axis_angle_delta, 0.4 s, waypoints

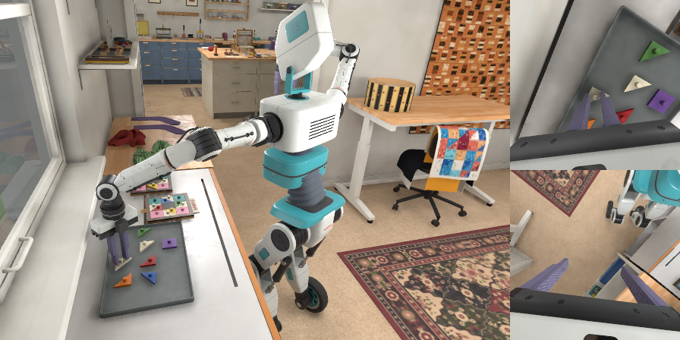R 390 -326 381, 0 0 -100, 0 100 0, 128. L 142 754 31, 0 0 -100, 13 -99 0, 25. Base. Camera -742 1094 786, 61 -66 -44, -71 -70 5

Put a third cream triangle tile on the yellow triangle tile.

right position: -0.1 0.0 -0.1
left position: 0.0 0.0 -0.2; rotation: 0.90 -0.42 -0.11 0.1; gripper: 0.0
base: 0.1 0.0 0.0
